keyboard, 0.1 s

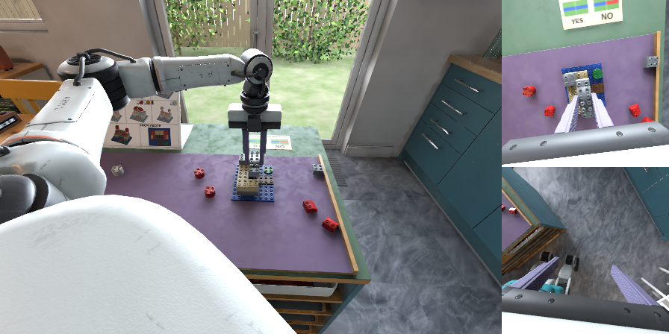R 396 156 -90, 0 100 0, 67 0 -74, 128. L 10 400 493, 0 100 0, 100 0 -4, 30. Base. Head 48 41. Camera 504, 0 66 76, 100 0 0

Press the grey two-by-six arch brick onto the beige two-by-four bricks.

L> f5 x29
